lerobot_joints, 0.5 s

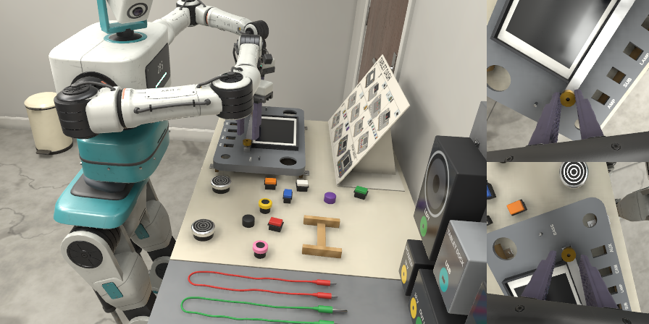R joints 94 -10 -87 82 -87 93 -151, 360 134 111, 0 0 -100, -89 45 0, 40. L joints 126 82 -126 120 -86 87 167, 357 381 86, 0 0 -100, -77 -64 0, 24. Torso joints 366. Base. Camera 459 -1030 720, -8 85 -52, 99 11 2
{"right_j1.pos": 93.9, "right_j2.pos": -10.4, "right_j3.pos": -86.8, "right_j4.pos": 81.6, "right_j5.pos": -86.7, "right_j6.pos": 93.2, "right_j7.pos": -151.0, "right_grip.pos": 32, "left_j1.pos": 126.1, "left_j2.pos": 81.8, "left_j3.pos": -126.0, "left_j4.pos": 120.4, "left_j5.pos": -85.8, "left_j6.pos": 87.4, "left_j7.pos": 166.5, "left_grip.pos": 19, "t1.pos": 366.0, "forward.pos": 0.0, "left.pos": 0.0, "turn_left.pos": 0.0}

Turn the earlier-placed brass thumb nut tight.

{"right_j1.pos": 91.6, "right_j2.pos": -9.8, "right_j3.pos": -88.5, "right_j4.pos": 82.6, "right_j5.pos": -88.3, "right_j6.pos": 91.3, "right_j7.pos": -162.2, "right_grip.pos": 32, "left_j1.pos": 126.1, "left_j2.pos": 81.9, "left_j3.pos": -126.0, "left_j4.pos": 120.4, "left_j5.pos": -85.8, "left_j6.pos": 87.3, "left_j7.pos": 166.4, "left_grip.pos": 0, "t1.pos": 366.0, "forward.pos": 0.0, "left.pos": 0.0, "turn_left.pos": 0.0}
